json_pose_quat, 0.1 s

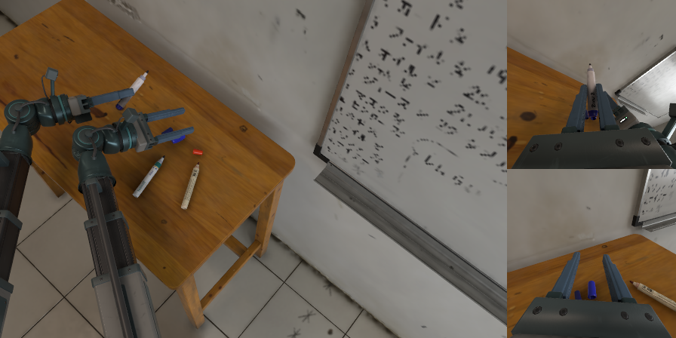R 696 -217 82, 42 -85 -30, -90 -38 -19, 44. L 758 -86 121, 36 -92 -14, -59 -34 73, 17. Camera 63 -290 1032, 46 -8 -89, -8 -100 5
{"right": {"position": [0.696, -0.217, 0.082], "rotation": [0.259, 0.640, -0.492, 0.530], "gripper": 0.044}, "left": {"position": [0.758, -0.086, 0.121], "rotation": [0.556, 0.741, -0.139, 0.350], "gripper": 0.017}}

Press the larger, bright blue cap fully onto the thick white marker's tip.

{"right": {"position": [0.691, -0.194, 0.075], "rotation": [0.283, 0.684, -0.447, 0.503]}, "left": {"position": [0.757, -0.084, 0.097], "rotation": [0.553, 0.772, -0.153, 0.273], "gripper": 0.014}}
